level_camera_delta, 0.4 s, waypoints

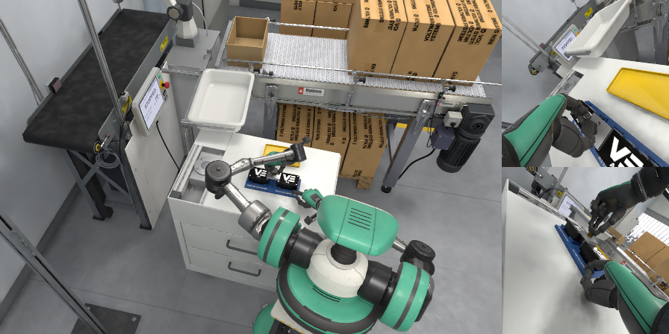R 239 1435 964, -17 94 29, -46 -33 82, 0, tips 32 78 95, 29 110 121, 5 40 64, -10 37 58, -22 37 54. L 115 1336 1076, -1 100 -1, 82 0 -58, 26, tips 14 -26 124, 24 -68 125, 6 -68 125, -10 -40 61, -21 -39 55. Base. Camera 1433, 1 77 63, 100 -1 0

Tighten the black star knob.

R500500500499500499500t501501500i500496501m500500500r500500500l500500500 L500501501500592499485t502477493i498511497m500510496r500499496l500499498 B500499500
